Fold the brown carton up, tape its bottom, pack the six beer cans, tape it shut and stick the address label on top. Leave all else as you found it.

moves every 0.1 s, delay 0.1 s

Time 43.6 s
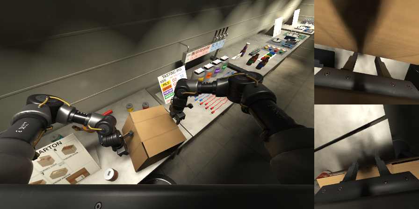C550 R532662346500600501546500411050e583568327 L450682304510599505546500411050e390584313 E500550

R486493492e490491503 L512470506505500490500
R486495493e486489504 L513470507505500490500
R485495492e487491503 L515471508505500490500
R484495492 L516474508505500490500
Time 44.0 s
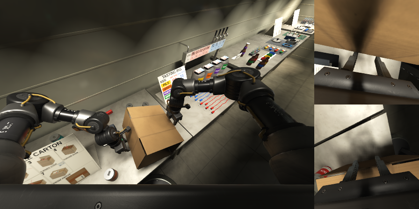C550 R526660343500600500546500411050e579565328 L454670307523596512546500411050e382578310 E500550

R481495490 L516478508505500489500
R477495488 L516479508506500489500
R474495487e477496502 L516481508506500489500e486500488
R475497487e475491502 L514484507505500490500
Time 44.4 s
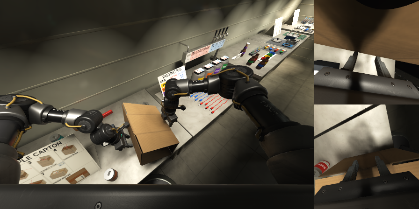C550 R517657339500600500546500411050e573564329 L461661310537591519546500411050e376576305 E500550

R480498489e479491501 L512488506504500492500
R486499492 L508492504503500494500
R494500496 L502499501502500497500
L499505499
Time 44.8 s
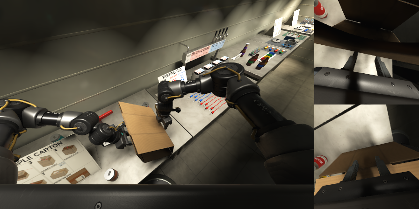C550 R511657335501600501545500411050e565562330 L464658312546586524546500411050e372577301 E500550

R498500500 L494511497
R501500501 L489518494500500500500
R505500503 L484524491499500502500
R507500503 L481528490498500503500
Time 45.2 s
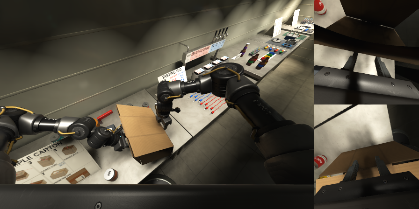C550 R511657335500600500546500411050e565562330 L460665309545586524546500411050e368582294 E500550

R508500504 L481531490498500503500
R508500504 L483532490498500504500
R507500504 L484534491497500505500e501513495
R506500503 L485535492497500507500e506513501
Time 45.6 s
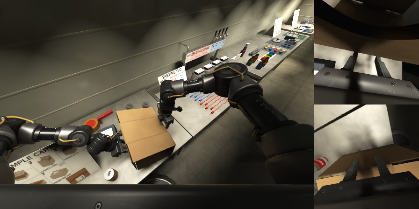C550 R514657337500600500546500411050e567562330 L453677306541589521546500411050e365587289 E500550

R507499503 L486534493496500508500e510513505
R509498505 L488530494496500509500e513510509
R513498506 L489523494495500509500
R516498508 L489514494495500509500
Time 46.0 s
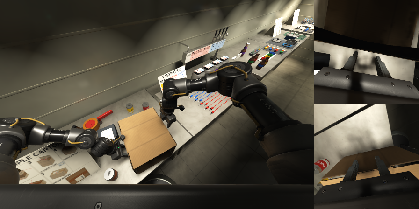C550 R517656339500600500546500411050e570561330 L447690303530594516546500411050e369592291 E500550

R519498509 L489506493496500509500
R521496510500500500497 L488499493496500508509
R522488508501498503497 L487487495
R524482502503496508500e543485494 L487476496499500502500
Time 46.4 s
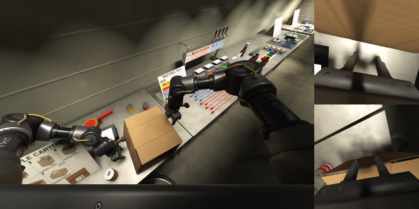C550 R525655343499600500546501411047e577559329 L442692300519598510546500411058e373592295 E500550

R531484491506492517500e575488481 L486464500499501502500
R538490478509487525500 L486454504498503503500
R539497468513485530500 L488447510496505505500
R534502462517486532500 L491445513495506506500e506452521
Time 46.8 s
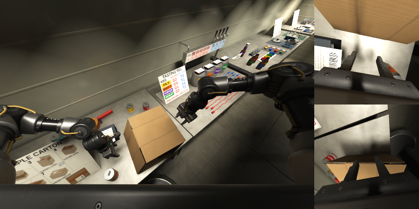C550 R541649335466593510556529422047e619559314 L436672302516599506542499409059e369576298 E500550

R526503459520487533500 L492445517495506506500e508449521
R518502456522487533500 L491443520494507505500e508448516
R509500455525489532500 L491443519494507504500e506451510
R503499453527492532500 L492443520495507504500e506453506
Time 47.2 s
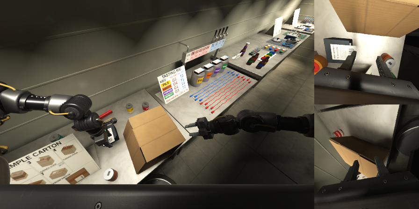C550 R548650320429566523547569444047e644571284 L432651308509600499534496406059e369560304 E500550

R495500454527495530500 L493442520495507503500e504453501
R485502457526497528500 L494441521496506501500e503448495
R478503470520498521500 L495443520497505499500e501451490
R477504486512500512500 L494445518497505498500e501453487
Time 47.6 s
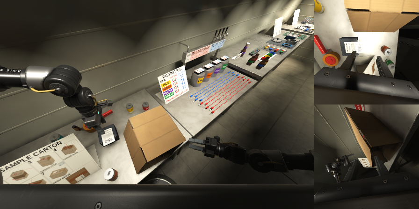C550 R544650301408521533515597479047e650585265 L429626317506600493526491404059e371539304 E500550

R481503497506500506500 L494456514498504498500e500462487
R487501499503500503500 L496471510499502498500
R494501499 L499483506
L500491503500501499500
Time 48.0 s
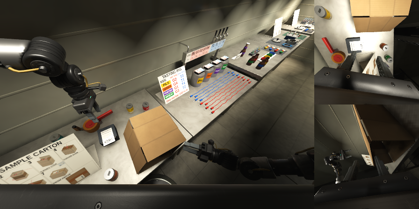C550 R538651299407510535506599488047e645596265 L427609322509599490522488403059e371523299 E500550

L500496501
hold
hold
R503503505500500500497 L500500500
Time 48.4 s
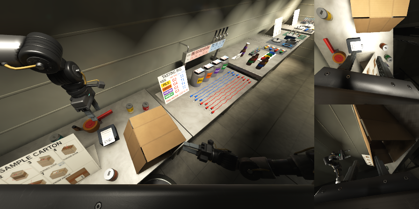C550 R538651299407510535506599488047e645596266 L427608322509599490520488403059e371522298 E500550

R504506510
R492506513
R478505513500499500494
R471504512
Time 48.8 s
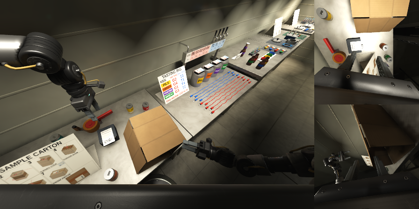C550 R536653304407510535506599488038e643598267 L427608322509599490521488403059e371522298 E500550

R474503510500500500462
R484501505
R495500501
hold
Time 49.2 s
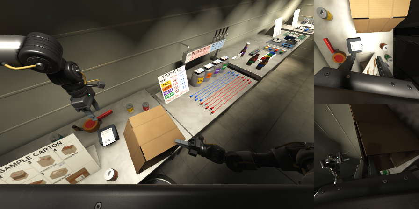C550 R527654307407510534506599488003e637603272 L427608322509599490520488403059e371522298 E500550

hold
hold
R500499500499500499500
R501492502496500497500e505488506
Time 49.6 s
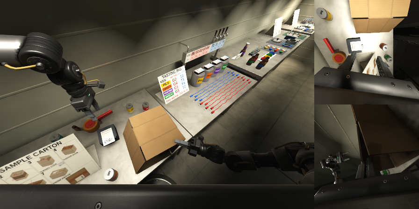C550 R527654307407509534506599488003e637603272 L427608322509599490521488403059e371522298 E500550

R502484505493500496500
R502478508491500495500
R503475511489500495500
R504471516487500494500
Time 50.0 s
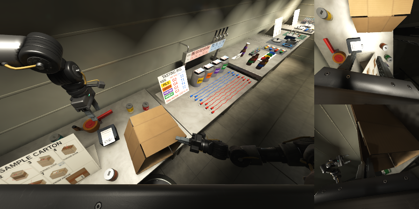C550 R528647310408519533512597478003e640597275 L427608322509599490521488403059e371522298 E500550

R505467520486500492500
R506464524484500491500
R507463528482501491500
R507465531482501491500e499455523
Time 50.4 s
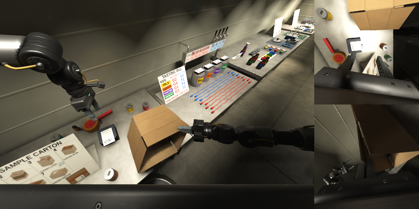C550 R530630320411538526523586454003e645577281 L427608322509599490521488403059e371522298 E500550

R506468532481502490500e494456526
R505473530481504490500e489461526
R505476529481506491500
R505479529481508492500
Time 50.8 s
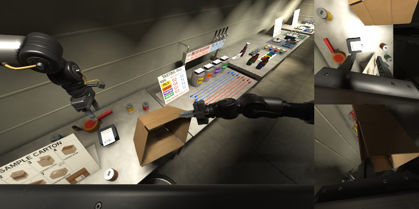C550 R533619333419556517531565431003e642560292 L427608322509599490520488403059e371522298 E500550

R504481528481510492500
R504485526481513493500
R504488523481515495500
R504493521482519497500
